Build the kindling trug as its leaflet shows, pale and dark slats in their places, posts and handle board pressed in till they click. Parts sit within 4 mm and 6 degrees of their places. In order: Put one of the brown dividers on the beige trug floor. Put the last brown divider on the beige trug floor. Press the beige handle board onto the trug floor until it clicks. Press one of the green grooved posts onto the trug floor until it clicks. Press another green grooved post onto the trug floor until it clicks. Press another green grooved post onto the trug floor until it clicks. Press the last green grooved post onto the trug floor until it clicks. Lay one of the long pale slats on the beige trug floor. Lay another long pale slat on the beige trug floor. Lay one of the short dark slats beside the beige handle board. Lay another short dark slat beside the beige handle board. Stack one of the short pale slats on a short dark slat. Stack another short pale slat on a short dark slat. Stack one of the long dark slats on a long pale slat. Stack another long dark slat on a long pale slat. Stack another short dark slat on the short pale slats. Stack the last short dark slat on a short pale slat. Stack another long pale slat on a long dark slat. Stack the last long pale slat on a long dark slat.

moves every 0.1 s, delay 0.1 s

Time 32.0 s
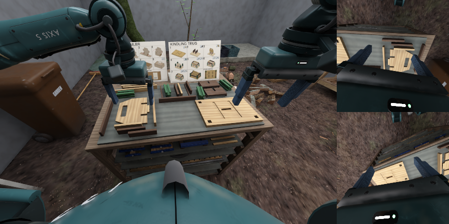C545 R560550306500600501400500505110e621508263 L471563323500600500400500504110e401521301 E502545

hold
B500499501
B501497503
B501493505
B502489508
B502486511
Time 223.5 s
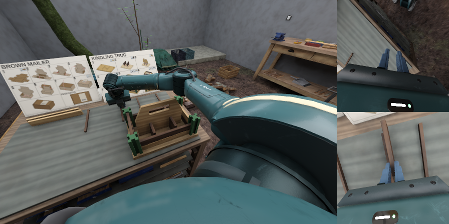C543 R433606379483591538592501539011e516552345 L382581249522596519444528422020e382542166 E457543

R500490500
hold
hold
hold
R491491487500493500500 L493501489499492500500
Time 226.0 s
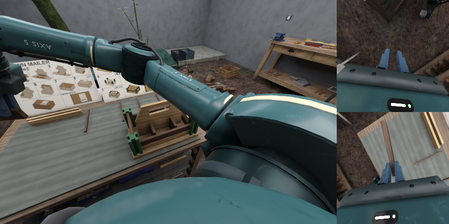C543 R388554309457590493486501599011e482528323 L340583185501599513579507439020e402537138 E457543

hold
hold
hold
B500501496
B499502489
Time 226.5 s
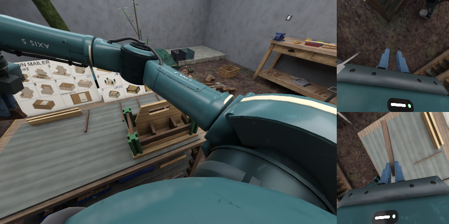C543 R388554309457590493486501599011e482528323 L340583185501599513579507439020e402537137 E457543

L500500500 B499504481
B499505474
B498506467
B497507460
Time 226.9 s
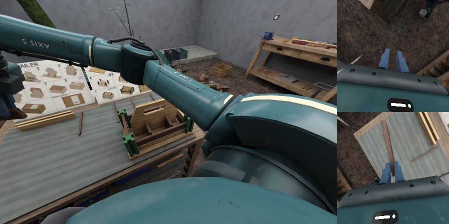C543 R388554309457590493486501599011e481528323 L340583185501599513579507439020e403537137 E457543

B497509452
B497510446
B497511441
B497512437
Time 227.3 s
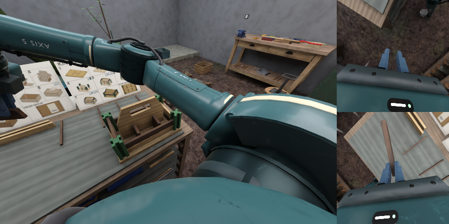C543 R388554309457590493486501599011e480528323 L340583185501599513579507439020e404537136 E457543

B497513432
B496513427
B496514423
B496515421
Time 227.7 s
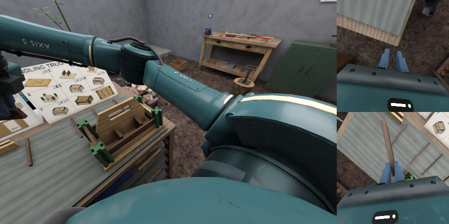C543 R388554309457590493486502599011e480528323 L340583185501599513579507439020e405537135 E457543

B496515419
B496515419
B496515418
B496515418
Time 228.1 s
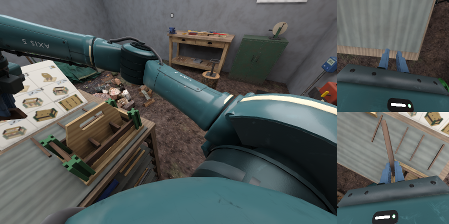C543 R388554309457590493486502599011e480528323 L340583185501599513579507439020e405537135 E457543

B496515418
B496515421
B496515423
B496514426
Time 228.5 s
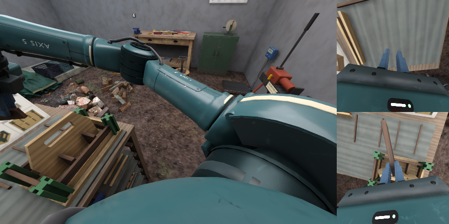C543 R388554309457590493486502599011e480528323 L340583185501599513579507439020e405537135 E457543

B496513430
B496512433
B497511438
B497510444
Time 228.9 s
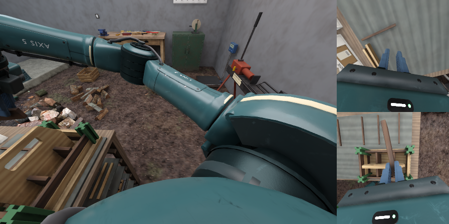C543 R388554309457590493486502599011e480528323 L340583185501599513579507439020e404537136 E457543

B497509451
B497508457
B498507463
B499506470
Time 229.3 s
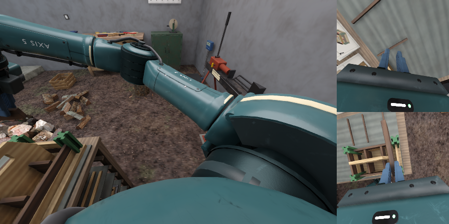C543 R388554309457590493486502599011e481528323 L340583185501599513579507439020e403537137 E457543

B499504478
B499503485
hold
hold
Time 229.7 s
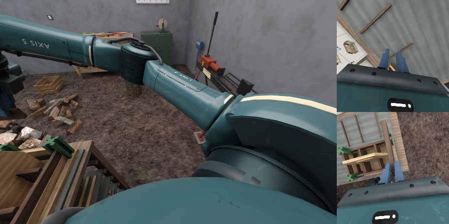C543 R388554309457590493486502599011e482528323 L340583185501599513579507439020e402537137 E457543

hold
hold
hold
E509500
E532500
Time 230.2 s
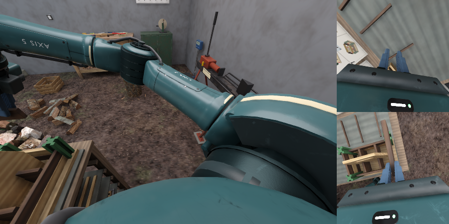C543 R388554309457590493486501599011e482528323 L340583185501599513579507439020e402537138 E457543

E564500
E596500
E623500
E641500
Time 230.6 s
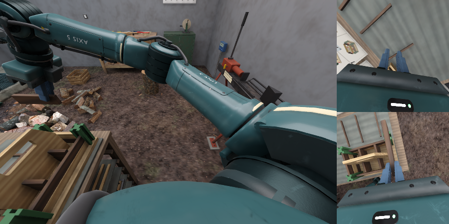C543 R408554331457590502508501600011e503528324 L334583222504599513563507423020e384537162 E470543

E649500
E645500
E630500
E605500
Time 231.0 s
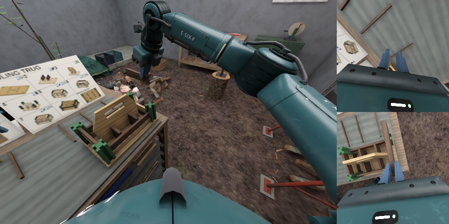C543 R485554366466590527565501576011e558528304 L361583320511599508506507400020e366537242 E506543

E572500
hold
hold
hold
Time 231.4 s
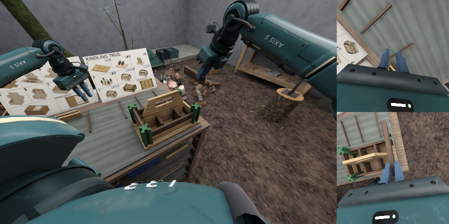C543 R536554361479590538588501547011e582528278 L404583364513599503469507405020e380537290 E528543

hold
hold
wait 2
R494515501501499500500 L483505500499492501494
R487531502501497501500 L465511501498483502500
